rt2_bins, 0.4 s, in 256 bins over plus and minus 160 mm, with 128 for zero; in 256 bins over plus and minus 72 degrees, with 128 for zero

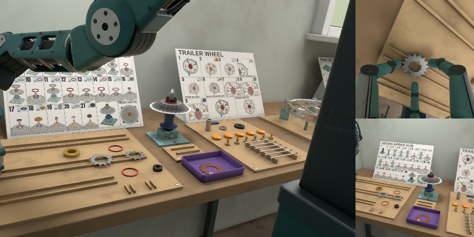R 473 344 36, 0 0 -100, 1 -100 0, 68, tips 0 -43 152, 37 21 153, -36 21 153. Base. Camera -198 317 367, 79 -53 -32, -52 -84 11

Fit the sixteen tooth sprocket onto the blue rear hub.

0 128 128 118 128 128 128 137 128 128 128 128 128 128 128 128 128 128 128 128
